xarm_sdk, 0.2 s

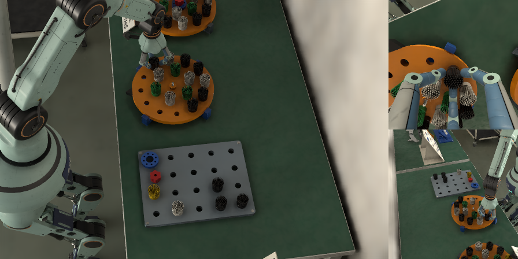R 377 317 81, 0 1 -100, 74 67 1, 34, tips 0 -25 146, 22 12 145, -23 13 145. Base. Camera 310 -954 1649, 9 52 -85, 99 -13 3
arm.set_servo_cartesian([376.5, 317.4, 81.0, 179.5, -0.4, 131.9])
arm.set_gripper_position(206)
arm.move_thumb(0.0, -24.6, 145.8)
arm.move_index(21.7, 12.4, 145.4)
arm.move_middle(-22.7, 13.0, 145.3)
base.move(0.0, 0.0, 0.0)

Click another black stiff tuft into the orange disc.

arm.set_servo_cartesian([377.4, 314.4, 110.0, 179.4, -0.4, 131.9])
arm.set_gripper_position(308)
arm.move_thumb(0.0, -33.6, 146.8)
arm.move_index(29.7, 17.4, 146.4)
arm.move_middle(-30.7, 18.0, 146.3)
base.move(-0.1, 0.0, 0.0)
